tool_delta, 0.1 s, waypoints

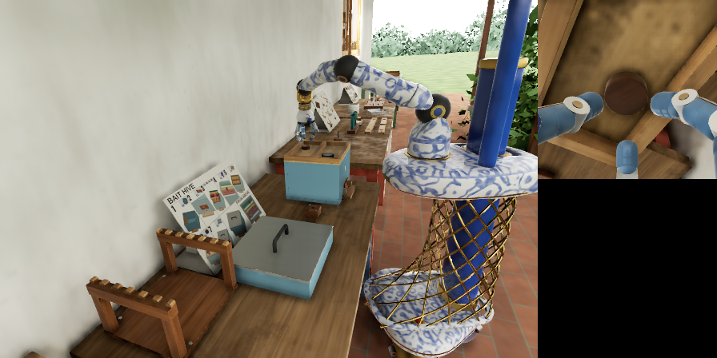R 153 402 1478, 0 100 8, -92 -4 39, 42, tips 0 -29 146, 25 14 146, -25 14 146. Base. Camera 649, -3 38 92, 100 8 0

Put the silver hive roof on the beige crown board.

R590488482500500500486t500507499i491495498m509495498 B500500500
